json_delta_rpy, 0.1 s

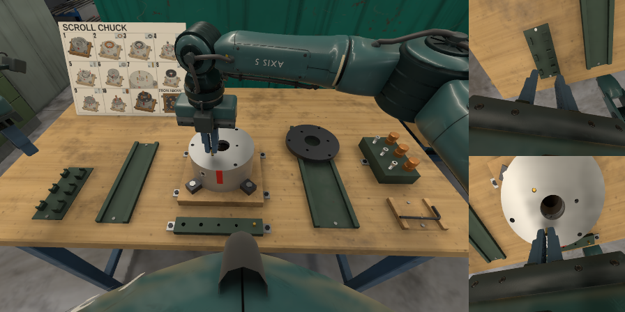R 446 63 999, -1 0 -100, -6 -100 0, 5. L 409 443 1027, 1 0 -100, -49 -87 -1, 29. Base. Head 2 47. Camera 109 2 1330, 68 2 -73, 3 -100 0

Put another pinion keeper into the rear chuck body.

{"right": {"position": {"x": -0.5, "y": 0.0, "z": -2.4}, "grip": 0.00}}
